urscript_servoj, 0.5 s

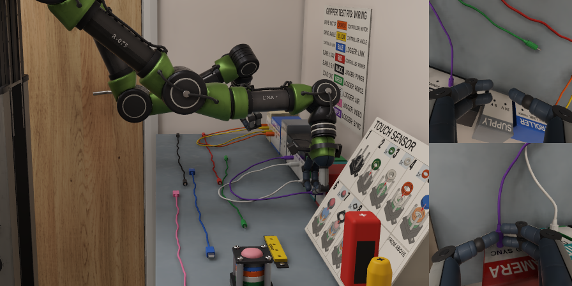R joints -10 43 49 -30 -97 -91, 686 -139 49, -10 17 -98, -11 98 18, 2, tips 0 -11 127, 12 8 131, -12 9 131. L joints 3 16 103 -42 -112 -86, 573 311 111, 25 1 -97, -33 94 -7, 22, tips 0 21 129, 12 -19 131, -12 -19 130. Torso joints 675. Base. Camera 376 -1596 527, 4 97 -23, 100 -4 1
servoj([-0.1808, 0.7498, 0.8596, -0.5176, -1.6948, -1.5842]) # right
rq_move(250) # right
set_thumb([0.000, -0.011, 0.127]) # right
set_index([0.012, 0.008, 0.131]) # right
set_middle([-0.012, 0.009, 0.131]) # right
servoj([0.0440, 0.2728, 1.7917, -0.7243, -1.9483, -1.4944]) # left
rq_move(210) # left
set_thumb([0.000, 0.021, 0.129]) # left
set_index([0.012, -0.019, 0.131]) # left
set_middle([-0.012, -0.019, 0.130]) # left
set_torso([0.675])
set_base([0.000, 0.000, 0.0000])

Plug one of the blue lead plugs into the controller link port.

servoj([-0.2344, 0.5689, 1.2525, -0.6475, -1.8578, -1.6572]) # right
rq_move(228) # right
set_thumb([0.000, -0.015, 0.128]) # right
set_index([0.012, 0.016, 0.130]) # right
set_middle([-0.012, 0.016, 0.131]) # right
servoj([0.0441, 0.2739, 1.7890, -0.7240, -1.9474, -1.4936]) # left
rq_move(206) # left
set_index([0.012, -0.020, 0.131]) # left
set_middle([-0.012, -0.020, 0.130]) # left
set_base([0.000, 0.000, -0.0001])
